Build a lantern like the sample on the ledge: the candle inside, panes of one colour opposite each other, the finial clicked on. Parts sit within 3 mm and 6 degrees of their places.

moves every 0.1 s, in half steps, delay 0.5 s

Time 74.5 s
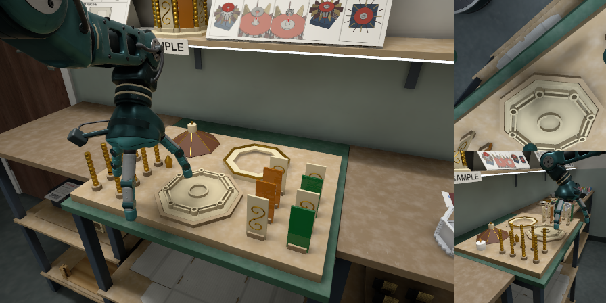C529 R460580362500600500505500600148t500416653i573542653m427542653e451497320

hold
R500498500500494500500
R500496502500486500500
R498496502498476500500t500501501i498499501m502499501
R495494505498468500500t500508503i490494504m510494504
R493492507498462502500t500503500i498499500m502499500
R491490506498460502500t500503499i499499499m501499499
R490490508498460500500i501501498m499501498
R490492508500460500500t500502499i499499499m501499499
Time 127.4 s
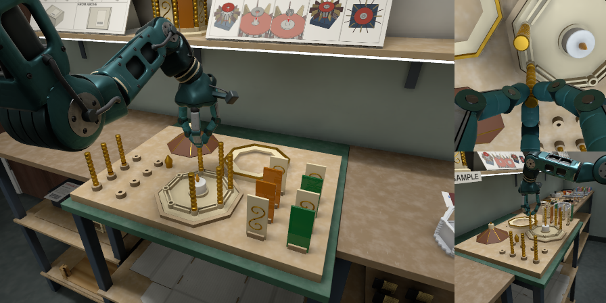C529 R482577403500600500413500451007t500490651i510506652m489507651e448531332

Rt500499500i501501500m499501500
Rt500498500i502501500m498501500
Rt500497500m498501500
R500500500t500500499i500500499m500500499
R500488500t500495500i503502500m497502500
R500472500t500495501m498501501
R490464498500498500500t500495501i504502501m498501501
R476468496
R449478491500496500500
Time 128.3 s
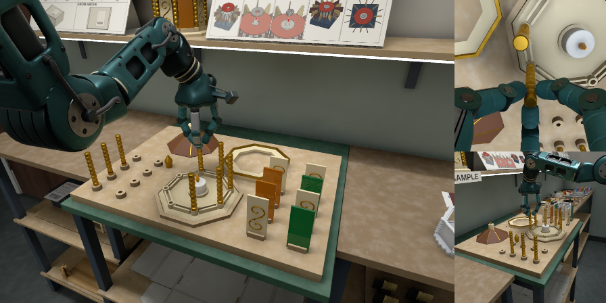C529 R482577403500600500413500451014t500486652i513508652m485508652e448531332

R419488486500494500500t500499500m499500500
R398494482500494500500
R390498480498494500500
R388502480498494502500
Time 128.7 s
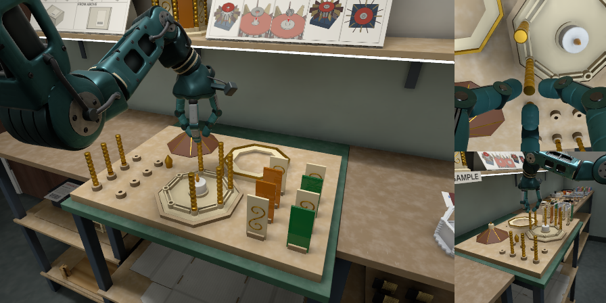C529 R481572403500600500413500451021t500481652i516509652m484510652e448531333

R388506480500494502500
R387506482500494502500
R388506480500494502500
R390508480500494502500
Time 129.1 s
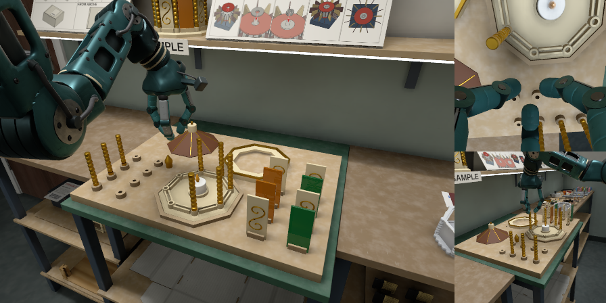C529 R464569400501600501415501448023t500480652i517510652m483510652e443532328

R394512481498494502500
R415518487
R445526492500496502500
R472534495
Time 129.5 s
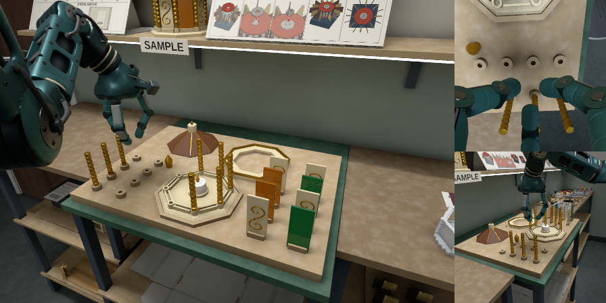C529 R441570396501600500417501444023t500480652i517510652m483510652e438533324

R490538498
R498530500
hold
hold
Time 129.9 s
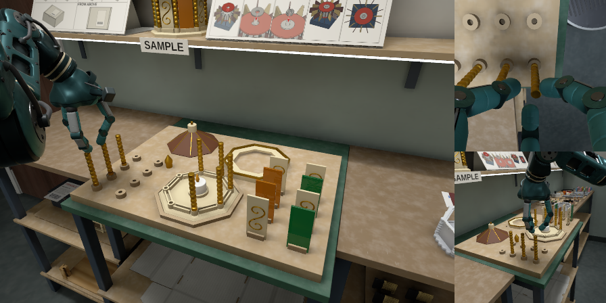C529 R421573392501600500419501441023t500480652i517510652m483510652e434533324

hold
hold
R502500502
Rt500502500i498499500m502499500
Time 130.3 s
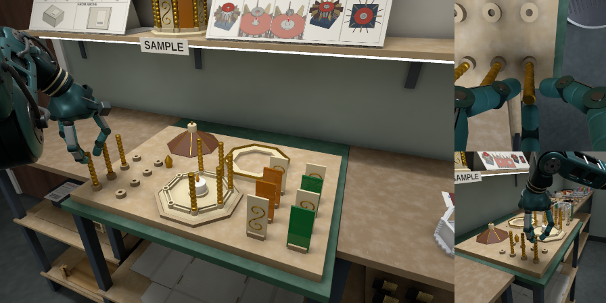C529 R419580392500600500420500440023t500480652i517510652m483510652e433533323

Rt500505500i496498500m504498500
hold
Rt500505500i496497500m504498500
Rt500505500i496497500m504498500
Rt500505500i496497500m504498500
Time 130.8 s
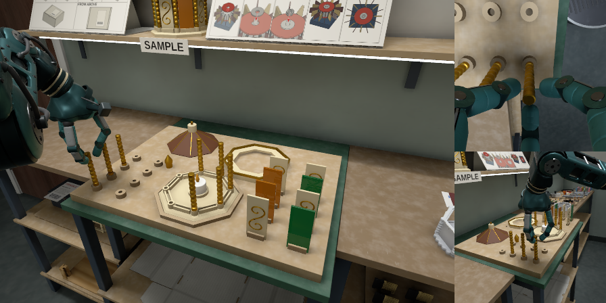C529 R419580392500600500420500440023t500480652i517510652m483510652e433533323

Rt500499500i499500500m504497500
Rt500505497i492496495m507496496
Rt500512493i485491490m514492490
Rm513492491
